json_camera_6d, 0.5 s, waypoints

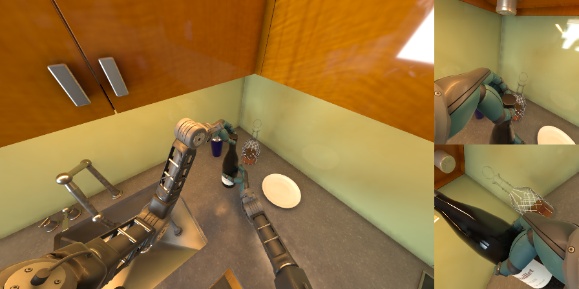R 62 129 753, -81 -41 42, 58 -57 58, 79, tips 15 4 124, 21 103 125, 4 93 126, -13 95 122. L 64 -26 596, 66 48 58, -3 78 -63, 27, tips 16 -27 123, 24 -70 125, 7 -68 124, -10 -41 60. Base. Camera 741, 0 -71 -70
{"right": {"position": [0.062, 0.129, 0.753], "rotation": [-0.003, -0.713, -0.702, 0.585, -0.570, 0.577], "gripper": 0.079, "thumb": [0.015, 0.004, 0.124], "index": [0.021, 0.103, 0.125], "middle": [0.004, 0.093, 0.126], "ring": [-0.013, 0.095, 0.122]}, "left": {"position": [0.064, -0.026, 0.596], "rotation": [0.753, -0.396, -0.525, -0.025, 0.780, -0.625], "gripper": 0.027, "thumb": [0.016, -0.027, 0.123], "index": [0.024, -0.070, 0.125], "middle": [0.007, -0.068, 0.124], "ring": [-0.010, -0.041, 0.060]}, "base": [0.000, 0.000, 0.000]}

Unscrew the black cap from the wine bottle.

{"right": {"position": [0.062, 0.129, 0.753], "rotation": [-0.004, -0.715, -0.699, 0.586, -0.568, 0.578], "gripper": 0.064, "thumb": [0.019, 0.051, 0.114], "index": [0.020, 0.086, 0.128], "middle": [0.004, 0.080, 0.124], "ring": [-0.012, 0.090, 0.122]}, "left": {"position": [0.065, -0.026, 0.593], "rotation": [0.599, -0.789, -0.134, 0.682, 0.591, -0.432], "gripper": 0.012, "thumb": [0.017, -0.048, 0.116], "index": [0.022, -0.057, 0.121], "middle": [0.005, -0.058, 0.121], "ring": [-0.010, -0.042, 0.056]}, "base": [0.000, 0.000, 0.000]}
